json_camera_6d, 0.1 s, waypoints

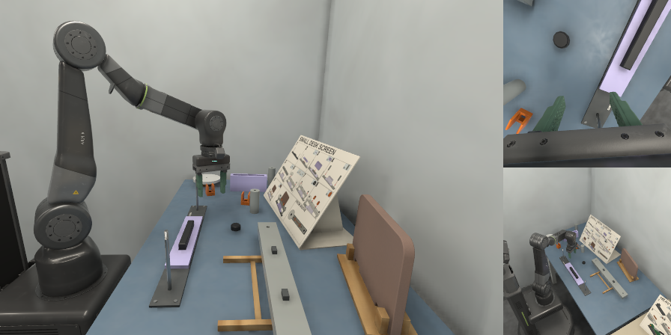R -131 77 863, -3 97 25, -87 10 -49, 67. Base. Camera 405, 3 -97 -25
{"arm": {"position": [-0.131, 0.077, 0.863], "rotation": [0.499, 0.233, -0.835, -0.866, 0.101, -0.490], "gripper": 0.067}, "base": [0.000, 0.000, 0.000]}

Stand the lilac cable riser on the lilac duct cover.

{"arm": {"position": [-0.105, 0.040, 0.922], "rotation": [0.679, 0.204, -0.705, -0.733, 0.154, -0.662], "gripper": 0.064}, "base": [0.000, 0.000, -0.001]}
